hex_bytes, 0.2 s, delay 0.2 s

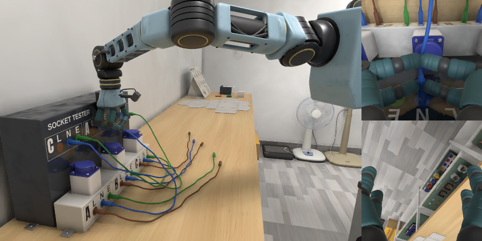R 671 57 1068, 0 100 0, -96 0 -27, 112, tips 19 -66 131, 19 66 131, -19 66 131, -19 -66 131. L -200 240 756, 2 100 -1, -27 0 -96, 0, tips 19 5 108, 19 -7 109, -19 -10 107, -19 10 107. Base. Camera 416, 0 26 97, 100 0 0

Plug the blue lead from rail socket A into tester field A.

8077F48008008008000008008008008008008008008008008008008007DA8057FF800800800FFF8008228258007D783E8007DA83E80082883C800800800
